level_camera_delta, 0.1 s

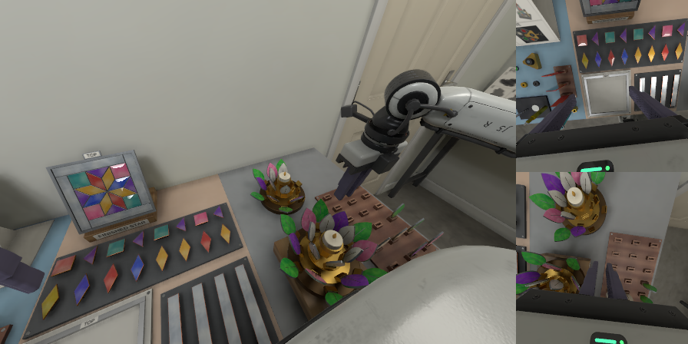R 230 345 310, -4 99 10, 92 0 40, 20. L -366 259 47, 0 100 0, 90 0 45, 128. Base. Camera 478, 0 66 75, 100 0 0

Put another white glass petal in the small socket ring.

R524504480501454501500 L500500500500500500500 B500500500
